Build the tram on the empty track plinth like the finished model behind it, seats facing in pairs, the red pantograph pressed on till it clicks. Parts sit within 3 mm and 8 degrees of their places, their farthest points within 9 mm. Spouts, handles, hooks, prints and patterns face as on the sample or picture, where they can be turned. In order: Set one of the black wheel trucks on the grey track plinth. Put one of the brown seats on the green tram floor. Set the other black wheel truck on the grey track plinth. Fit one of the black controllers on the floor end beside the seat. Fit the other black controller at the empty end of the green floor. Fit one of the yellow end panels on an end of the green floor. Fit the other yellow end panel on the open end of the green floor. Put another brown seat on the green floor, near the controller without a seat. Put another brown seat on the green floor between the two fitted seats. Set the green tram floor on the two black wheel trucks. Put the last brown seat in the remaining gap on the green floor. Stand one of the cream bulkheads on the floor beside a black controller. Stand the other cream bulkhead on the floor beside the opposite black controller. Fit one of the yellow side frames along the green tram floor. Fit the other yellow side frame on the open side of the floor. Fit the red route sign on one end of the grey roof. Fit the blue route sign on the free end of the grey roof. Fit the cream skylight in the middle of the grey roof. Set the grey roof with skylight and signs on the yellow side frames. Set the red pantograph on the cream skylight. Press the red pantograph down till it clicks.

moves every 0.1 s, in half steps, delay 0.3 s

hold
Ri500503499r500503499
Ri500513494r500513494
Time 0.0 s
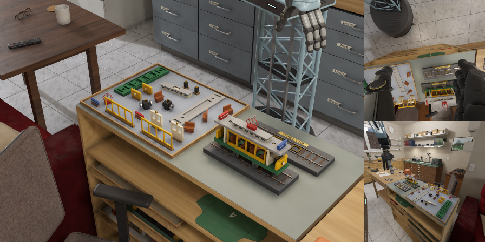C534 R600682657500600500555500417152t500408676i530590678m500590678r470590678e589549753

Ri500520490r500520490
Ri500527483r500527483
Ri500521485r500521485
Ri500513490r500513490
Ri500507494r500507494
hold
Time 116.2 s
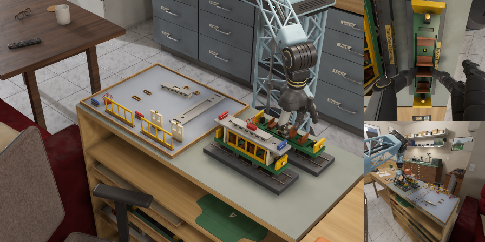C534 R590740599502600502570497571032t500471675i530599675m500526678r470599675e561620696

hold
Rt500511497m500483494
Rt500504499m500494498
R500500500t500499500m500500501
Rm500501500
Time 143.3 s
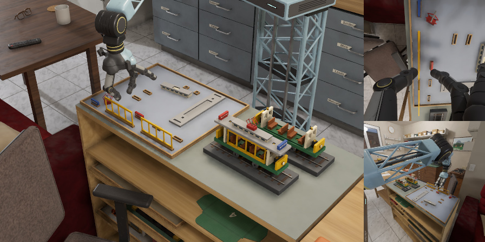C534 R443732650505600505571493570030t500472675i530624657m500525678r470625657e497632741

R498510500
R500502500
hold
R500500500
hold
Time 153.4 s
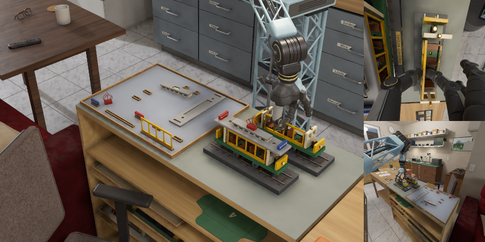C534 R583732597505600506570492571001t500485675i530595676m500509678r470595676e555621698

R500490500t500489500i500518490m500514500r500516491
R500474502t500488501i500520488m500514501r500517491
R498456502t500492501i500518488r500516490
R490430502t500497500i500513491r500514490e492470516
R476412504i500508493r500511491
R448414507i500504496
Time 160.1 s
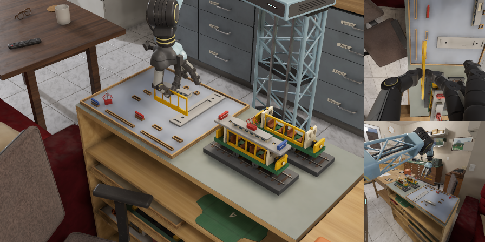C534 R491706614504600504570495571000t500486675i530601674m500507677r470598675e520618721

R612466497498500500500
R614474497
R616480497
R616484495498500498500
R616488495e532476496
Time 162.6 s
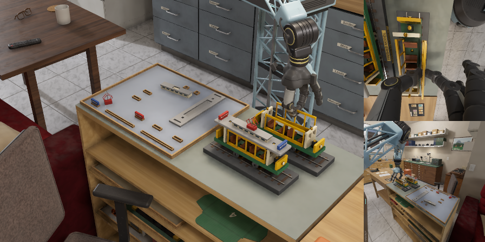C534 R594727609505600497571498571000t500486675i530599675m500507677r470595676e554604706

R498500500
R496500498
R492502494504500498500
R492504492504500496500
R492504492504500496500
R492502494504498496500
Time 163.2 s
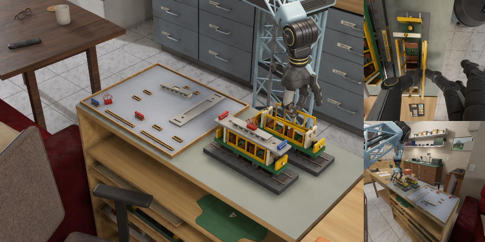C534 R594727609505600497571498571000t500486675i530596676m500507677r470594676e554604706

R494502496
R496504494502500498500
R500506496
R502506496
R498506494
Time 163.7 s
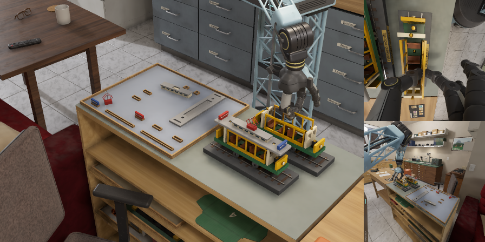C534 R592728607508600501570494571000t500486675i530596676m500507677r470594676e552609704

R496504492
R496502494
R496502498
R496502504
R496504508
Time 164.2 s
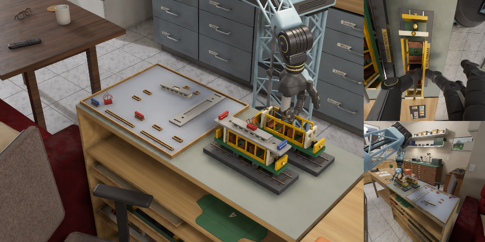C534 R591730605509600502570493571000t500486675i530596676m500507677r470594676e553611703

R498504512500500502500
R498504510502500504500
R500504504
R502508498504500504500
R502510496504500504500
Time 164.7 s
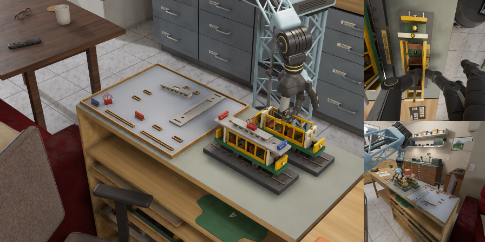C534 R591731606508600502570493571000t500486675i530596676m500507677r470594676e552611703

R504510496504500504500
R502506498
R500502498502500502500
hold
hold
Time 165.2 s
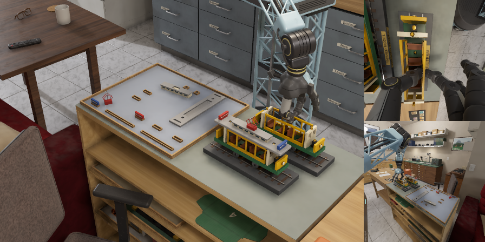C534 R591732606505600505570493571000t500486675i530596676m500507677r470594676e555613701

hold
R500500500t500506497m500490496
Rt500501500m500499500
Rt500499500m500501500
R500500500
Rt500499499m500500499
R500498500t500499500m500500499
R500494500t500495500i500502499m500505500r500502499e492502502
R500488500t500489500i500515492m500513500r500515492e492498504
R500472502t500487500i500517490m500515500r500520489
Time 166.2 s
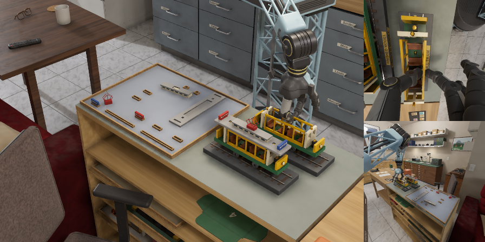C534 R591732606504600505570493571002t500484675i530596676m500510678r470594676e556613701

R498452504t500489501i500516490m500512501r500520488
R476436510t500494501i500515489r500515489
R446434517t500498500i500511491r500510492
R414454527t500501500i500508494m500501500
R400480533t500501500r500505496
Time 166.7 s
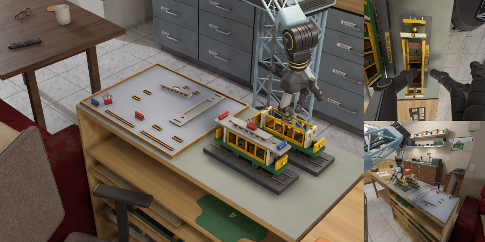C534 R591725606504600505570493571030t500471676i530614665m500525678r470617664e555611702

R392506535
R390516537
R390520537r500502498
R392520537
R392522535500500500500
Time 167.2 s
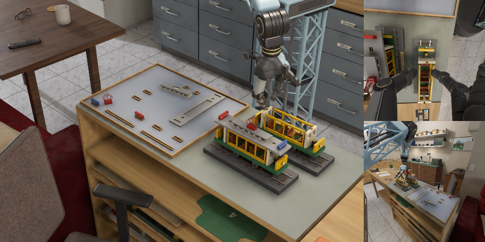C534 R568718614504600505570493571032t500471676i530625657m500526678r470623659e544602712

R392522535r500503497
R390522537
R392522537
R392522537
R392520535e448520537
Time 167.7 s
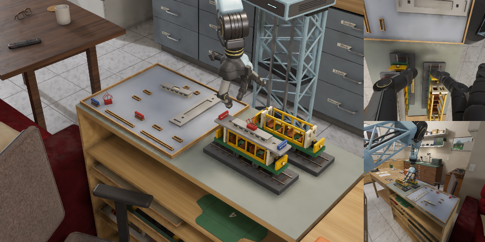C534 R540724623504600505570493571032t500471676i530624657m500527678r470623659e530603721

R390520535
R390522537
R392522535
R394522535
R392522535
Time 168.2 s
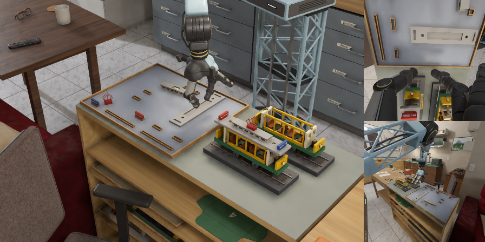C534 R512729633504600505570493571032t500471676i530624657m500527678r470623659e517607731

R390522537498500502500
R392520537
R392522537
R396526535500500500500
R402530531
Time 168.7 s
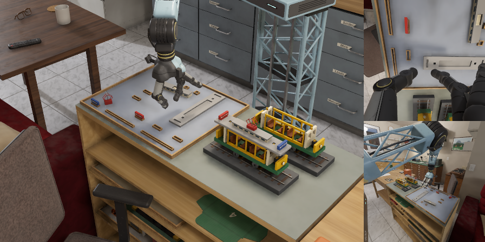C534 R485735642504600505570494571032t500471676i530624657m500527678r470623659e506614739

R420534527
R440538519
R464534512
R482528506
R494518504
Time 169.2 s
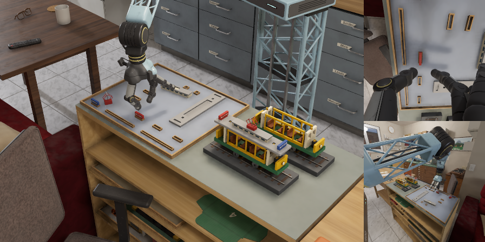C534 R461742651505600505570493571032t500471676i530624657m500527678r470623659e498624744

R498512502
hold
hold
hold
R500508500t500501500m500498500r500502498
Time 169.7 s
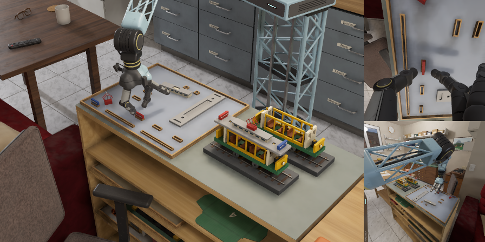C534 R457748652504600505570494571032t500471676i530624657m500527678r470622659e497629744

R500518500t500505500m500495500
R500524500m500495500
R500520498t500504500m500495500
R500516500t500504500m500495500
R500514500t500504500m500495500
Rt500504500m500495500
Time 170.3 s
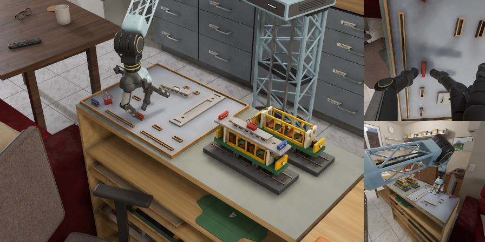C534 R457751652504600505570494571025t500474676i530624657m500523678r470622660e496631743

Rt500504500m500495500
Rt500504500m500495500
Rt500504500m500494500
Rt500504500m500494500
Rt500504500m500494499
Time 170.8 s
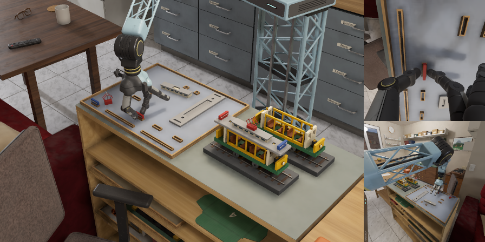C534 R457754652504600505570494571012t500480676i530624657m500516678r470621660e496633742

Rt500502499m500495498
Rt500507497i500497503m500487494r500500499
Rt500512495i500493506m500480490r500496503
Rt500513494i500493506m500478489r500493505
R500496500t500514494i500492506m500478489r500494504
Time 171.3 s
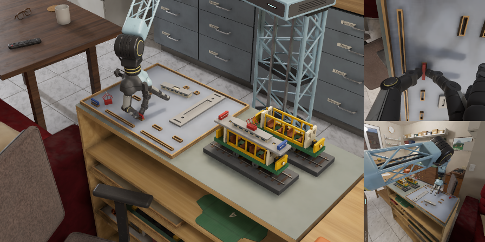C534 R457754652504600505570494571004t500483676i530624657m500511679r470621660e496633743

R500482500i500492506r500497502
R506464498t500513495i500492506r500499500
R534460492498500502500i500492505e506462508
R566466487i500493504
R592480481498498502500
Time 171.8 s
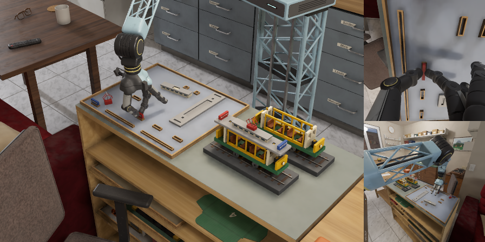C534 R457752652504600505570494571002t500485675i530613667m500510678r470606671e496632743

R600490477498498502500i500494503r500505497
R602498479496498502500i500493504
R594500481496498502500
R578502485498498502500i500495502
R562508487
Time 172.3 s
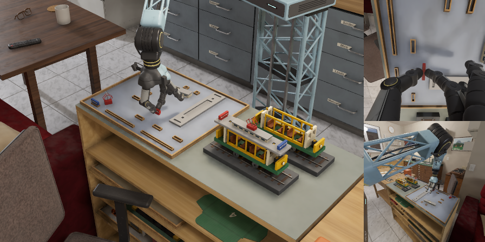C534 R476746647502600503570497572002t500485675i530603673m500510678r470604673e501621742

R540512490
R522514496i500498501
R508514500498500500500
R500510500
R498504500
